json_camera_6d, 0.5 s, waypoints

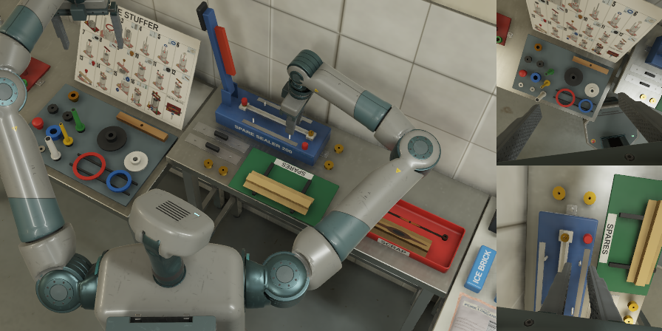R 125 -112 1849, -6 49 87, -50 74 -45, 27. L -396 -313 1690, 1 54 84, 100 -1 -1, 128. Base. Camera 2447, -2 -53 -85
{"right": {"position": [0.125, -0.112, 1.849], "rotation": [0.866, 0.456, -0.202, -0.496, 0.741, -0.452], "gripper": 0.027}, "left": {"position": [-0.396, -0.313, 1.690], "rotation": [-0.005, -0.844, 0.536, 1.000, -0.012, -0.009], "gripper": 0.128}, "base": [0.000, 0.000, 0.000]}

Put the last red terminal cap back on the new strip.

{"right": {"position": [0.160, -0.079, 1.845], "rotation": [0.868, 0.413, -0.275, -0.496, 0.740, -0.454], "gripper": 0.028}, "left": {"position": [-0.396, -0.313, 1.690], "rotation": [-0.005, -0.845, 0.535, 1.000, -0.012, -0.009], "gripper": 0.128}, "base": [0.000, 0.000, 0.000]}
